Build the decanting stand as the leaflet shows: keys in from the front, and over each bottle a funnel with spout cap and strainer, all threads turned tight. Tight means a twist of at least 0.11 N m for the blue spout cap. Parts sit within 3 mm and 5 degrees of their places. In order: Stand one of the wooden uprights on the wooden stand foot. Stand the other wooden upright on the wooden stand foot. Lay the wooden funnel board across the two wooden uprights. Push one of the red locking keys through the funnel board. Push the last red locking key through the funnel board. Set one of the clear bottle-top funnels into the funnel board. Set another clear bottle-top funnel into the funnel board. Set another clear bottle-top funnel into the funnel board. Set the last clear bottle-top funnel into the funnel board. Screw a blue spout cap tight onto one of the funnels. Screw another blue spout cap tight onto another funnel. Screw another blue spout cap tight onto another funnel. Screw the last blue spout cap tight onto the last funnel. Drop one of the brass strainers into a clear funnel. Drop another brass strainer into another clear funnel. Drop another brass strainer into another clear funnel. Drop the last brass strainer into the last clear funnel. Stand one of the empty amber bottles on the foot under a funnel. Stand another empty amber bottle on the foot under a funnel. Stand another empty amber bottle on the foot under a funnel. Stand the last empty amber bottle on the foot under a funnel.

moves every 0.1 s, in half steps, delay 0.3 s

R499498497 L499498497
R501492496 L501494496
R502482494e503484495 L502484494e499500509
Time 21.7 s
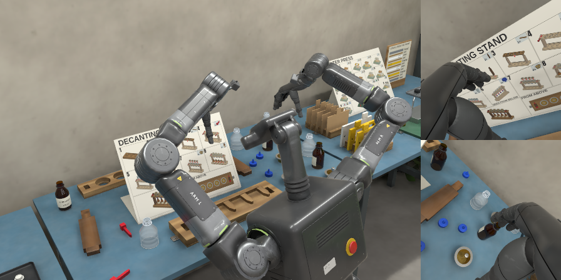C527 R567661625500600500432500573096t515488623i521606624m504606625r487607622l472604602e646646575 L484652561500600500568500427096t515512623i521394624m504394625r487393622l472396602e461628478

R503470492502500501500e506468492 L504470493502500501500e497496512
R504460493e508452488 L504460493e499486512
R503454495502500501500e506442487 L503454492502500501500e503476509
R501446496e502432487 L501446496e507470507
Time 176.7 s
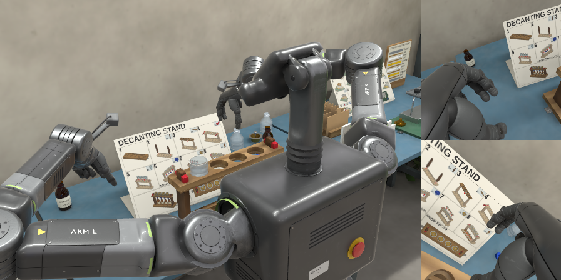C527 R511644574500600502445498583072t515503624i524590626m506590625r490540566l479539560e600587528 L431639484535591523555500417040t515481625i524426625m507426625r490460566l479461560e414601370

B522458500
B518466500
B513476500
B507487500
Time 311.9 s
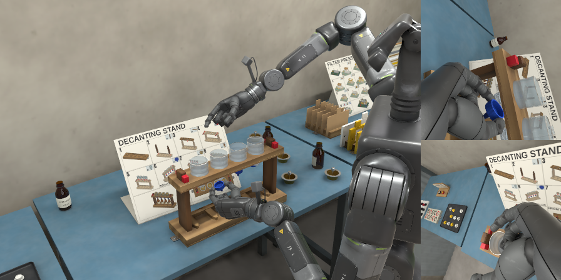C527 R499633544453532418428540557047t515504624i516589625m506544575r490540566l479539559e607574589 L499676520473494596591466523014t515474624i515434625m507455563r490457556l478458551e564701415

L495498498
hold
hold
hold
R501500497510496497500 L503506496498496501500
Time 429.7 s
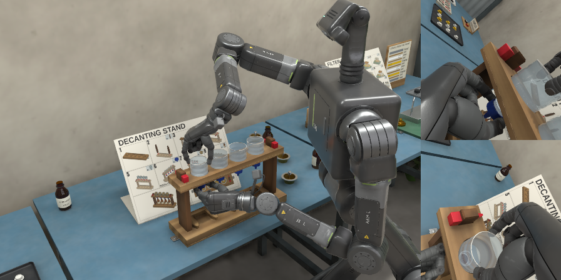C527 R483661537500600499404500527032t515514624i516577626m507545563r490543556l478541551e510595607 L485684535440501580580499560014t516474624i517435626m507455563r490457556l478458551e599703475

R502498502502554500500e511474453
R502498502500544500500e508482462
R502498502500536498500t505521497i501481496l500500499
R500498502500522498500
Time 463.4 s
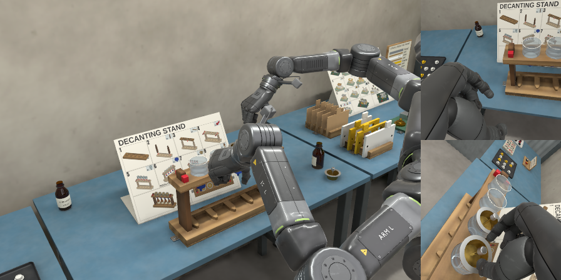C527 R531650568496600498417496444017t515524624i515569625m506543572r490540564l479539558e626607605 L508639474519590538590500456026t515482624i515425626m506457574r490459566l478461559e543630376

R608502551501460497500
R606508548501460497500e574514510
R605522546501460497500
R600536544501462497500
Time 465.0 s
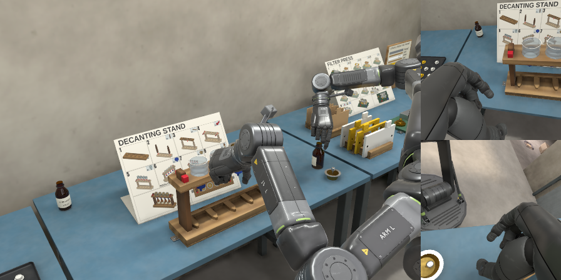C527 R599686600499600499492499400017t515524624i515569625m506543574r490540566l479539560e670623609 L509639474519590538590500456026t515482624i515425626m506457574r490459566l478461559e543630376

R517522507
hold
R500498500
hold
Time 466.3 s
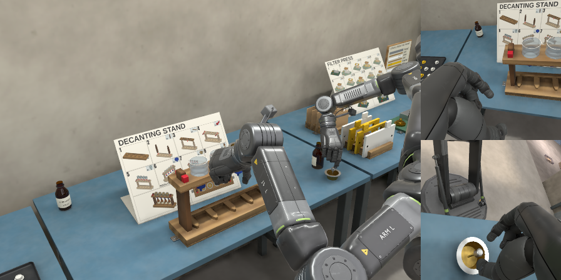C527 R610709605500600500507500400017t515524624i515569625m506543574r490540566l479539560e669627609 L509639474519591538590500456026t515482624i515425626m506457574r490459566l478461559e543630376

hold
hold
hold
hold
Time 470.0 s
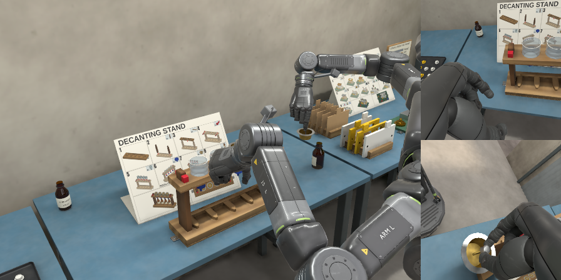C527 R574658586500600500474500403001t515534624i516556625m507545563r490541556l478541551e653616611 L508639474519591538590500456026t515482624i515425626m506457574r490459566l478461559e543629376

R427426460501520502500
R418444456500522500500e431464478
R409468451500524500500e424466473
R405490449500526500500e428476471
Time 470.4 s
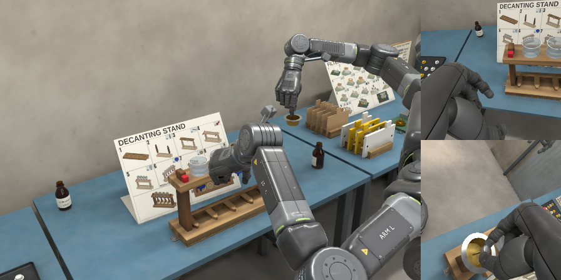C527 R561640579500600499462500408001t515534624i516556625m507545563r490543556l478542551e641608609 L508639474519591538590500456026t515482624i515425626m506457574r490459566l478461559e543629376

R404506447501528502500e427486469
R403516448501528502500e429490466
R405520449501526502500e427490460
R406520450501526502500e429490455
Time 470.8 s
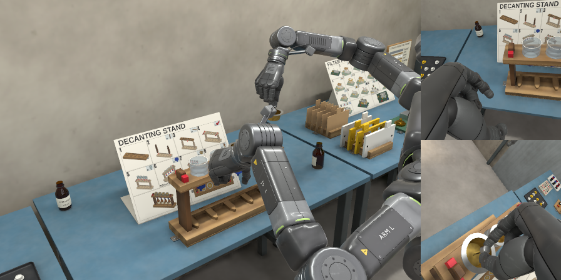C527 R543632569501600500447500415001t515534624i516556625m507545563r490543556l478542551e626601604 L508639474519591538590500456026t515482624i515425626m506457574r490459566l478461559e543630376

R405520449501528502500
R404520450501528502500
R409522451501526502500
R416528457501524502500
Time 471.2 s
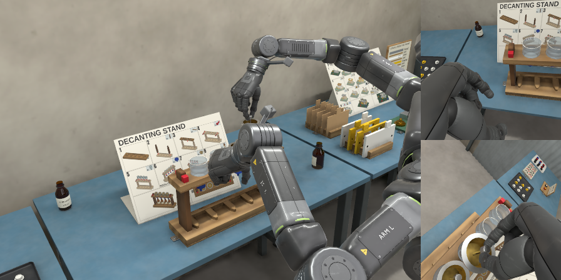C527 R522636559501600500432500427001t515534624i516556625m507545563r490543556l478542551e611599595 L508639474519590538590500456026t515482624i515425626m506457574r490459566l478461559e543629376

R440536469501518502500
R471542486e476516478
R496538500e495512498
R504520504
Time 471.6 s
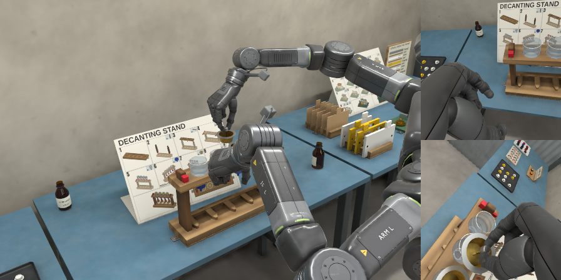C527 R503641548501600500419501441001t515534624i516556625m507545563r490543556l478542551e596600583 L508639473519590538590500456026t515482624i515425626m506457574r490459566l478461559e543629376

hold
hold
R502498499
hold
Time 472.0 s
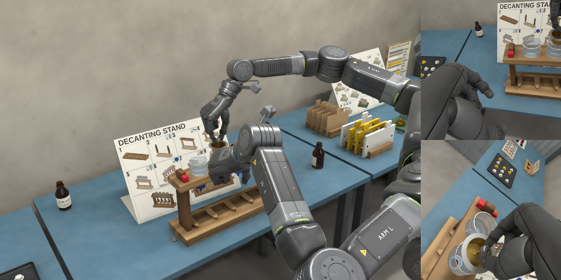C527 R499648546500600500417500444001t515534624i516556625m507545563r490543556l478542551e593602580 L508639474519590538590500456026t515482624i515425626m506457574r490459566l478461559e543629376

hold
R506498504
hold
hold
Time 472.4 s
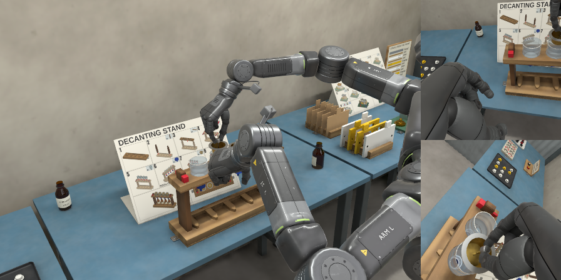C527 R499648546500600500417500444001t515534624i516556625m507545563r490543556l478542551e593602580 L508639473519590538590500456026t515482624i515425626m506457574r490459566l478461559e543629376

hold
hold
R503506501498500501500
R501516502t503514496i502488496
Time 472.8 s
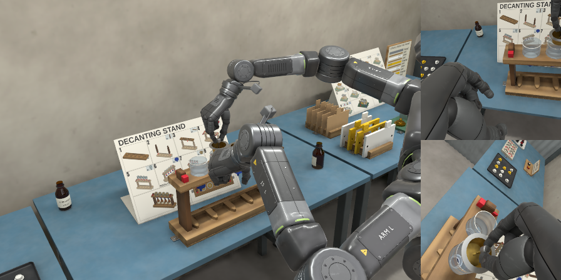C527 R499648546500600500417500444001t515534624i516556625m507545563r490543556l478542551e593602580 L508639474519590538590500456026t515482624i515425626m506457574r490459566l478461559e543629376

R501524502498502501500
R501522502
R503520501
R503518501
R504512500t501512496i502486495
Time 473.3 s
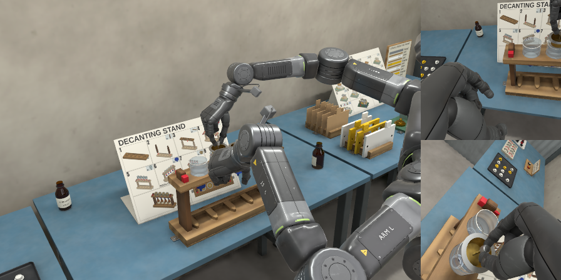C527 R499651546500600499417500444001t516535624i516557626m507545563r490543556l478542551e593604581 L508639473519590538590500456026t515482624i515425626m506457574r490459566l478461559e543629376

hold
hold
hold
Rt501506498i501493498
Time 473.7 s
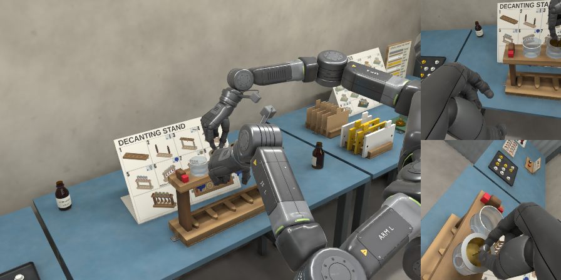C527 R499655546500600499417499445001t517535624i517557626m507545563r490543556l478542551e593606582 L508639473519590538590500456026t515482624i515425626m506457574r490459566l478461559e543629376

Rt501500500i500499500
Rt500499500i500501500
Rt500499500i500502500
R503498501t500498500
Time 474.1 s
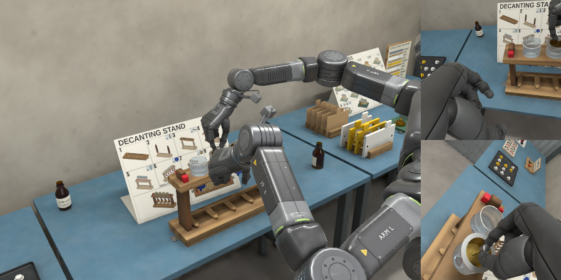C527 R499655546500600499417499445002t516535624i517557626m507545563r490543556l478542551e593606582 L508639473519590538590500456026t515482624i515425626m506457574r490459566l478461559e543629376

Rt500498500i500503500
Rt499493500i499508499m500498503r500498504l501498502
Rt499495500m500498505l500499503
Ri499505500m500499508r500498507l501498505
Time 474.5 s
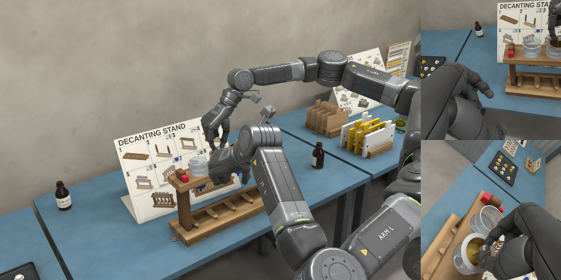C527 R499655546500600499417499445005t517532624i516560626m507545563r490543556l478542551e593606582 L508639473519590538590500456026t515482624i515425626m506457574r490459566l478461559e543629376

Rt499499500l500499504
R503488501m500500502r500500503
R503470501m499500502r500500502l500500502
R513456505m499500502r500500502
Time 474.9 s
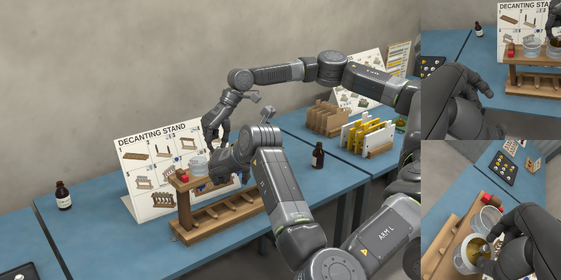C527 R499655546500600499417499445013t516527624i516567625m507543570r490541561l478540555e593606582 L508639473519590538590500456026t515482624i515425626m506457574r490459566l478461559e543629376

R532452511r500500502l501500502e527470518
R551460517m500500502r500500502e540468531
R562472521m500501502
R559486520
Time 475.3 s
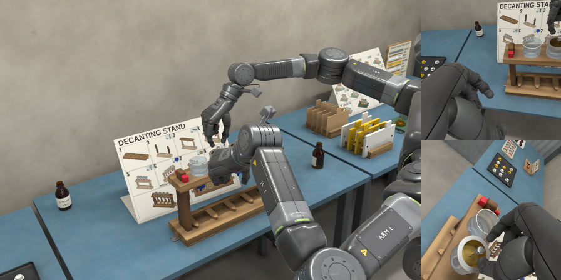C527 R500650547500600499417499445013t515527624i515567626m506543572r490541564l478540558e593604582 L508639473519590538590500456026t515482624i515425626m506457574r490459566l478461559e543629376

R548492516
R531496509
R513496505500498500500l500499501
hold
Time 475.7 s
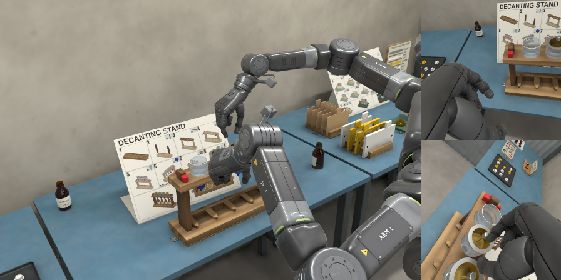C527 R511645551499600499417499445014t515527624i515567626m506544574r490541566l479540559e603599589 L508639474519590538590500456026t515482624i515425626m506457574r490459566l478461559e543629376

R502498499
hold
B501497505
B506488518
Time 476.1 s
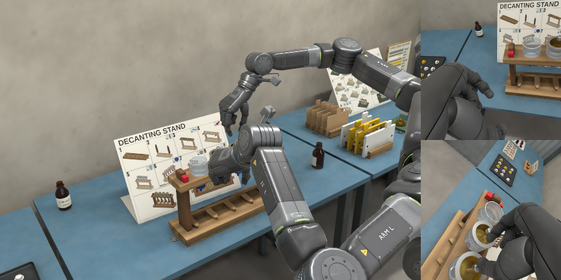C527 R513644551499600499417499444014t515527624i515567626m506544574r490541566l479539560e606599592 L508639473519590538590500456026t515482624i515425626m506457574r490459566l478461559e543630376

B513476537
B519465553
B522459561
B522459561
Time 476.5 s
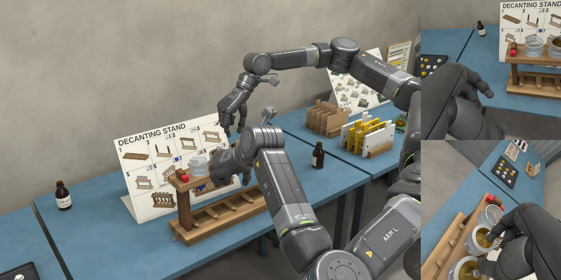C527 R511644549499600500419499441014t515527624i515567626m506544574r490541566l479539560e604599593 L509639471518590539591500459026t515482624i515425626m506457574r490459566l478461559e545630376

B520464554
B514474541
B507487521
hold
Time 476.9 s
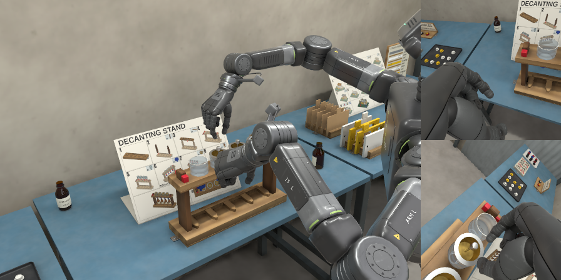C527 R499645549500600498430499429014t515527624i515567626m506544574r490541566l479539560e584599605 L510639472511591541597500474026t515482624i515425626m506457574r490459566l478461559e560630381

hold
hold
hold
hold
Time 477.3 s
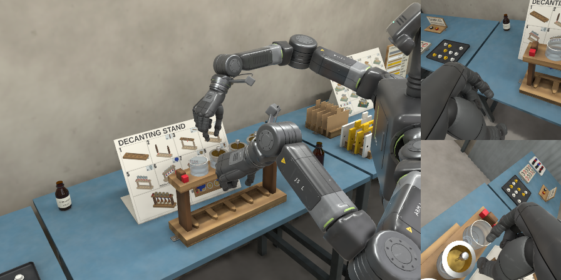C527 R495644546500600499434499425014t515527624i515567626m506544574r490541566l479539560e574599609 L510639469508590542598500480026t515482624i515425626m506457574r490459566l478461559e569629383

hold
hold
hold
R511496522500506500500t500499500i500501500
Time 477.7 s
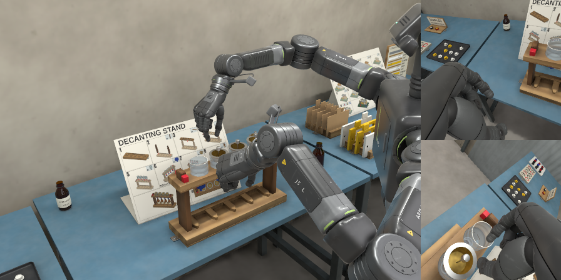C527 R495645546500600499434499425014t515527624i515567626m506544574r490541566l479539560e574599608 L510639469509590542598500480026t515482624i515425626m506457574r490459566l478461559e568630383

R519498551500512500500t500498500
R527498582500520500500
R534498597500524500500e561492557
R537498603500526500500
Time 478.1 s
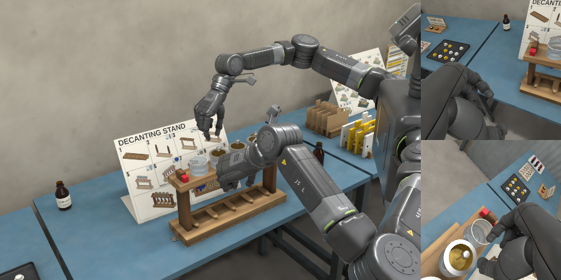C527 R496644548500600499432499427014t515526624i516568626m506544574r490541566l479539560e575599609 L510639469508590542598500480026t515482624i515425626m506457574r490459566l478461559e568629383

R538498605500528500500
R538498605500528500500 L502498500
R536498607500526500500e568502543
R536498607500526500500
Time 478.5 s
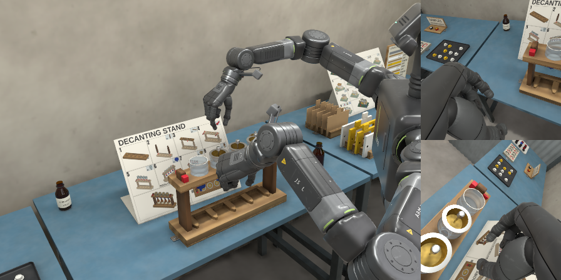C527 R502645568499600499421499439016t515525624i516568626m506544575r490541566l479539560e587598621 L510639469508590542598500480026t515482624i515425626m506457574r490459566l478461559e568629384

R536498605500528498500
R538498607502528498500
R538498605502526500500
R536504605502526500500e562514524
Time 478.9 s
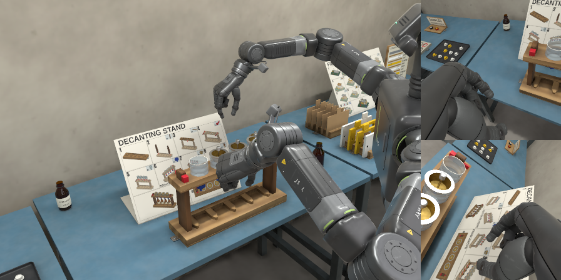C527 R509645590499600499410499456016t515525624i516568626m506544575r490541566l479539560e601599630 L510639469509590542598500480026t515482624i515425626m506457574r490459566l478461559e568630384

R535512603500528500500e555514519
R535526601500526500500
R534540595500524500500
R531550592502524500500
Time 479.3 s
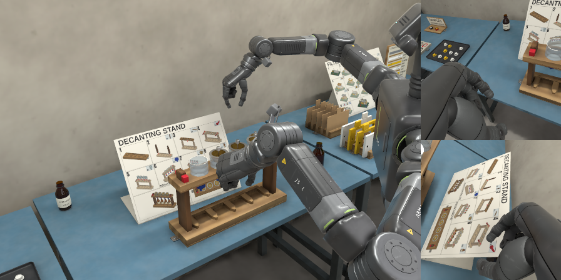C527 R516645612500600499403499474016t515525624i516568626m506544575r490541566l479539560e614603637 L510639469508590542598500480026t515482624i515425626m506457574r490459566l478461559e568630384

R528558588502524500500
R528562586502522500500
R530566586500522500500
R529564584500522500500
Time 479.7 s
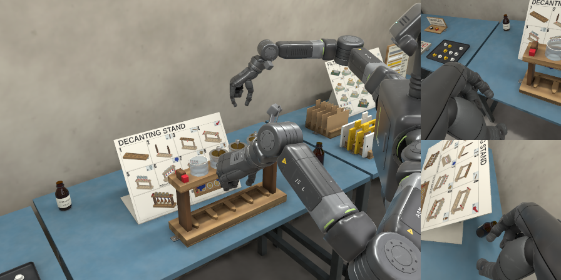C527 R523654631499600499400499492016t515525624i516568626m506544575r490541566l479539560e624609640 L510639470508590542598500480026t515482624i515425626m506457574r490459566l478461559e568630384

R529564584500522500500e519514502
R529562584502522500500e513510502
R527562584502522500500
R529564582502522500500
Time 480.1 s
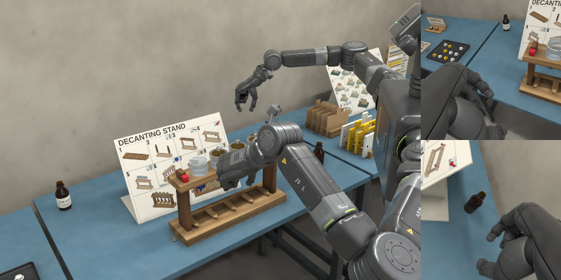C527 R528668649499600499400500507016t515525624i516568626m506544575r490541566l479539560e630614641 L510639470508591542598500480026t515482624i515425626m506457574r490459566l478461559e568630384

R529564584500522500500
R529562584500522500500
R527562582502522500500
R526558578502522500500
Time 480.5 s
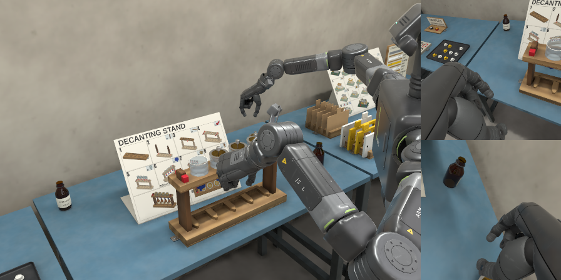C527 R534681667500600500403500523016t515525624i516568626m506544575r490541566l479539560e631617642 L510639470508591542598500480026t515482624i515425626m506457574r490459566l478461559e568630384

R523554573502520500500
R520542557502516502500
R514530540500510502500
R508514521500506500500
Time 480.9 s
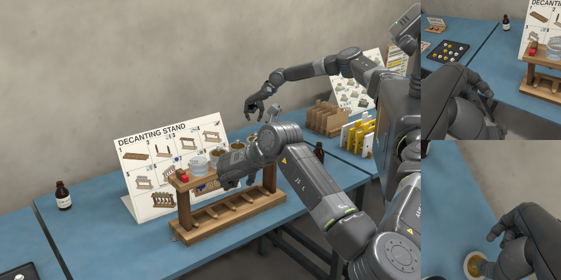C527 R540695684500600499408501538016t515525624i516568626m506544575r490541566l479539560e628621642 L510639470508591542598500480026t515482624i515425626m506457574r490459566l478461559e568630384

R501502506
hold
hold
hold
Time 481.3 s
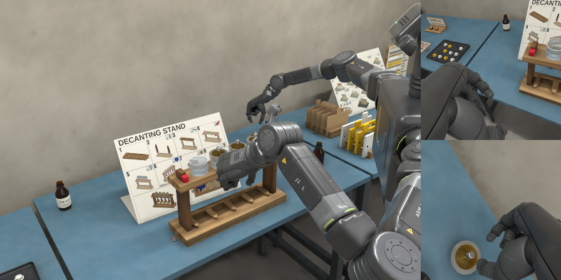C527 R542700692500600499410500544016t515525624i516568626m506544575r490541566l479539560e624624641 L510639470508591542598500480026t515482624i515425626m506457574r490459566l478461559e568630384

hold
hold
hold
R499498496
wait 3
R500514500e489502498
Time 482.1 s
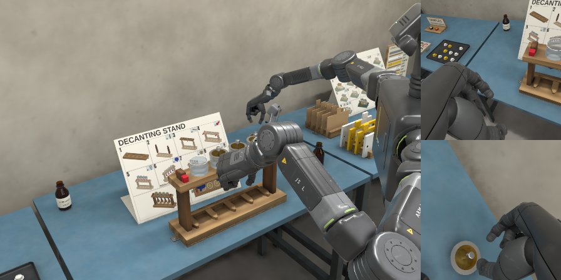C527 R542700691500600500410500544016t515525624i516568626m506544575r490541566l479539560e624624641 L510639470508591542598500480026t515482624i515425626m506457574r490459566l478461559e568630384

R500534500e481508496
R500548498
R500550498
R502542500
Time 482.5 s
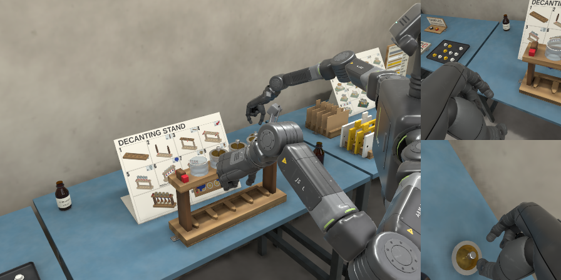C527 R542703691500600500410500544016t515525624i516568626m506544575r490541566l479539560e623624641 L510639470508591542598500480026t515482624i515425626m506457574r490459566l478461559e568630384

R500532498502500502500
R502516498
hold
hold
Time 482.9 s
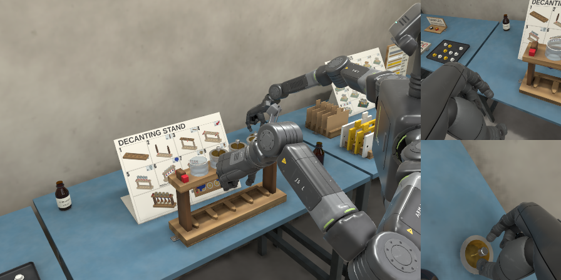C527 R542712692500600500410500544016t515525624i516568626m506544575r490541566l479539560e619629640 L510639470508591542598500480026t515482624i515425626m506457574r490459566l478461559e568630384

R500498498
hold
hold
Rt500503500i499496500
Rt500505500i500494500
